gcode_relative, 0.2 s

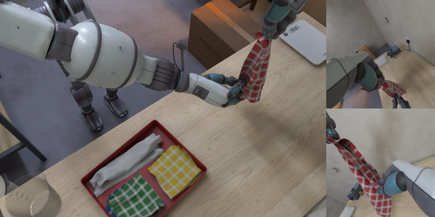R 799 233 1092, 5 91 -40, 100 -5 0, 0, tips 21 52 154, 30 64 155, 3 60 154. L 820 255 1310, 1 0 -100, 0 -100 0, 0, tips 19 -52 152, 28 -63 154, 6 -65 154. Base. Camera 1067 -233 1790, -41 29 -87, 58 81 0

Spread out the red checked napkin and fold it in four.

T1 M100 (thumb) -0.5 -0.9 -0.2
